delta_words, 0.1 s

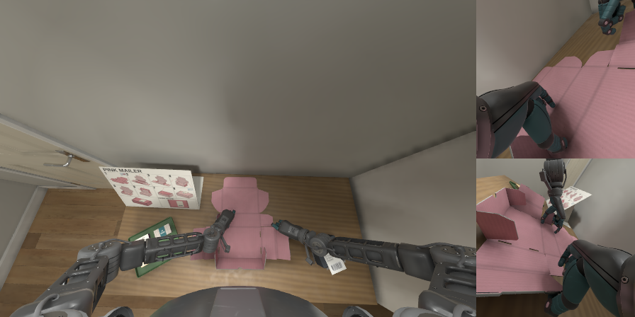R 219 909 -42, -12 99 6, -87 -14 47, 29, tips 16 16 107, 16 77 108, 6 44 74, -10 40 66. L -48 934 7, 1 100 0, -50 1 -87, 44, tips 12 -7 124, 15 -89 125, 6 -44 73, -10 -40 65. Base. Head 0 69. Camera 950, 0 93 36, 100 0 0

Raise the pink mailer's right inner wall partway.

R left 30 up 39 tipaway 0 close 1t500500500i500500500m500500501r500500501 L left 6 down 16 near 5 tipleft 1 open 4t503503501i500498500m500500499r500500500 B500500500 E500500
